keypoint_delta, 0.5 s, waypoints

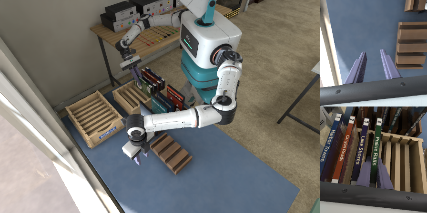R -131 810 883, 43 76 -48, -75 0 -67, 14. L -86 765 344, 0 100 0, 65 0 76, 38. Base. Camera 1693, -1 77 64, 100 1 0

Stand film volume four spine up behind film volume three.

R500508500499500500499500500 L500500500 B500500500
